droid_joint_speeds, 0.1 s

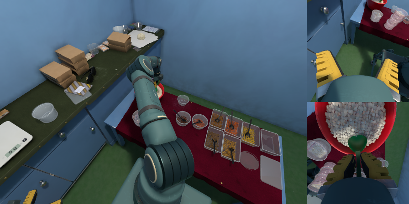R joints 38 68 -57 54 46 61 108, 384 -733 207, -4 1 -100, -13 -99 -1, 10. L joints 48 56 32 125 41 12 34, 441 99 247, 17 -79 -59, -97 -23 2, 87. Torso joints 24. Camera 46 -67 916, 30 -55 -78, -88 -47 0

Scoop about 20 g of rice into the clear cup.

[0.05, -0.02, 0.19, 0.13, 0.18, -0.29, -0.19, 0.96, -0.01, 0.00, 0.00, 0.00, 0.00, 0.00, 0.00, 0.00, 0.000]
